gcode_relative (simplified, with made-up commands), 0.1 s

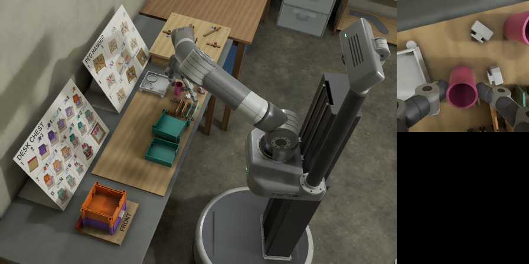R 443 -433 64, 0 0 -100, -86 52 0, 31, tips 0 -29 175, 30 108 169, 0 25 177, -30 109 169. Base. Camera 458 1107 1608, -6 -63 -77, -100 -3 9

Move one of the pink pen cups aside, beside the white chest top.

G91 G1 X0.5 Y0.2 Z6.7 A0.0 B0.0 C0.0 S16.5
M100 (index) 0.0 -2.6 1.6
M100 (ring) 0.0 -2.6 1.6
